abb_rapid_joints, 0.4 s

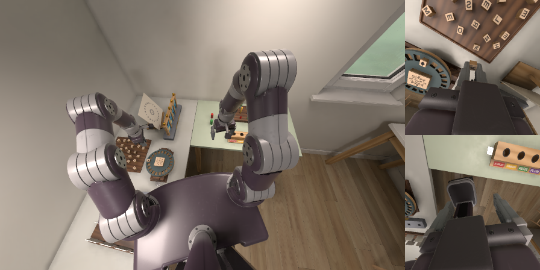R joints 4 13 23 120 0 23 -4, 357 -208 1008, 0 0 -100, 0 -100 0, 94. L joints 8 44 23 88 0 24 84, 474 249 896, 1 0 -100, 100 3 1, 16. Torso joints 785. Base. Camera 9 -15 1645, 50 -12 -86, -23 -97 0
T_ROB_R: MoveAbsJ [3.7,13.5,23.3,120.4,0.0,22.8,-3.8], vmax, fine, tool0;
T_ROB_R: g_MoveTo 94.0;
T_ROB_L: MoveAbsJ [8.3,43.9,23.4,87.8,-0.1,24.3,83.7], vmax, fine, tool0;
T_ROB_L: g_MoveTo 16.0;
Set_torso [784.7];
Set_base [0.0,0.0,0.0];

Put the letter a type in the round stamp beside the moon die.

T_ROB_L: MoveAbsJ [8.7,33.4,27.1,99.3,-0.5,20.2,51.4], vmax, fine, tool0;
T_ROB_L: g_MoveTo 0.0;
Set_base [0.0,0.2,0.0];
